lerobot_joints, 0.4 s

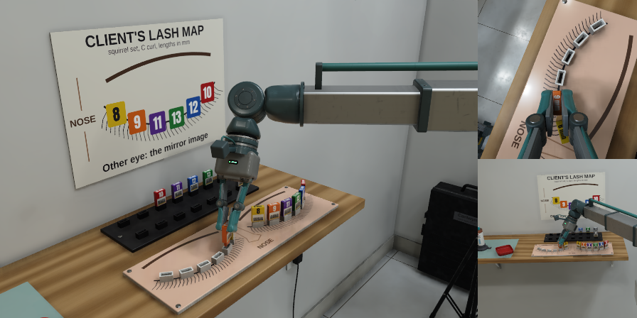R joints -33 88 191 180 31 -83 98, 702 560 58, -21 48 -85, 92 38 0, 8. Torso joints 655. Camera 215 1049 461, 63 -68 -37, -73 -68 -1
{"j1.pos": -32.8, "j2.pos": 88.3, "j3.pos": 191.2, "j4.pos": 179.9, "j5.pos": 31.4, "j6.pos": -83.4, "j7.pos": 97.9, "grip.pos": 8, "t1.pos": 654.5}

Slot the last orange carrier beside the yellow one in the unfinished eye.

{"j1.pos": -32.8, "j2.pos": 87.2, "j3.pos": 191.4, "j4.pos": 180.2, "j5.pos": 31.5, "j6.pos": -82.5, "j7.pos": 97.4, "grip.pos": 0, "t1.pos": 654.5}
